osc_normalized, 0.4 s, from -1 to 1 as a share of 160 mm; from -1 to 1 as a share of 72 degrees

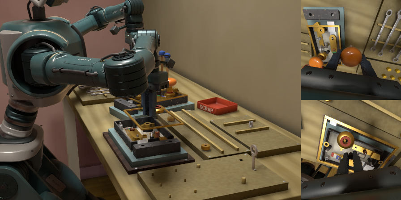R 338 -172 81, -1 0 -100, 72 -69 0, 13. L 340 232 148, 0 0 -100, -20 98 0, 51. Base. Camera 201 -1373 460, 11 96 -27, 99 -13 -3

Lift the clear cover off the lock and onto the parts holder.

[0.498, 0.069, -0.007, -0.002, -0.003, 0.000, 1.00, 0.000, 0.000, 0.000, 0.000, 0.000, 0.000, 0.26, 0.000, 0.000, 0.000]
